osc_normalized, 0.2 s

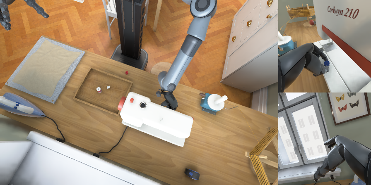R 569 -94 552, 49 76 -42, 85 -32 41, 96, tips 17 -13 122, 29 106 123, 6 107 125, -18 107 121. L 588 503 94, 49 -15 -86, -14 -99 10, 5, tips 16 -30 123, 25 -60 125, 6 -44 69, -13 -40 61. Camera 810 385 930, -32 -8 -94, -35 93 4

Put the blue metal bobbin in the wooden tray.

[0.000, 0.000, 0.000, 0.000, 0.000, 0.000, -1.00, 0.000, 0.000, 0.000, 0.000, 0.000, 0.000, 0.000, 0.000, 0.000, 0.000, 0.000, 0.000, -0.078, -0.074, 0.083, 0.001, 0.000, -0.006, 1.00, 0.000, 0.000, 0.000, 0.000, 0.000, 0.000, 0.000, 0.000, -0.015, 0.000, -0.003, -0.014]
